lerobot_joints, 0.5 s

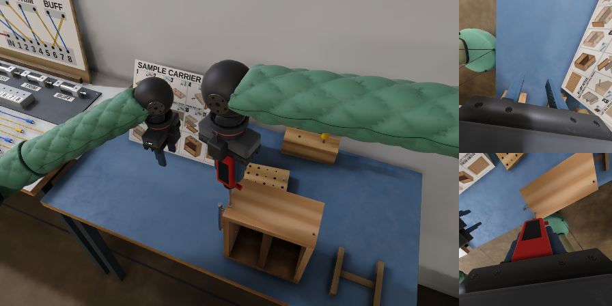R joints 111 29 -101 119 106 -81 -78, 597 26 390, 0 0 -100, -25 -97 0, 42. L joints 49 45 -44 116 69 -114 145, 692 249 230, 0 0 -100, 100 0 0, 44. Torso joints 752. Base. Camera 213 -130 931, 60 24 -76, 37 -93 0
{"right_j1.pos": 110.9, "right_j2.pos": 28.5, "right_j3.pos": -100.5, "right_j4.pos": 119.3, "right_j5.pos": 105.6, "right_j6.pos": -81.1, "right_j7.pos": -77.6, "right_grip.pos": 38, "left_j1.pos": 48.7, "left_j2.pos": 44.9, "left_j3.pos": -44.0, "left_j4.pos": 116.0, "left_j5.pos": 68.7, "left_j6.pos": -113.6, "left_j7.pos": 144.6, "left_grip.pos": 40, "t1.pos": 751.5, "forward.pos": 0.0, "left.pos": 0.0, "turn_left.pos": 0.0}

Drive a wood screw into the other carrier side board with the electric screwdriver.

{"right_j1.pos": 110.2, "right_j2.pos": 28.5, "right_j3.pos": -101.1, "right_j4.pos": 119.5, "right_j5.pos": 104.8, "right_j6.pos": -80.4, "right_j7.pos": -76.7, "right_grip.pos": 29, "left_j1.pos": 48.8, "left_j2.pos": 44.9, "left_j3.pos": -43.9, "left_j4.pos": 115.9, "left_j5.pos": 68.7, "left_j6.pos": -113.6, "left_j7.pos": 144.6, "left_grip.pos": 40, "t1.pos": 750.7, "forward.pos": 0.2, "left.pos": -0.1, "turn_left.pos": 0.0}
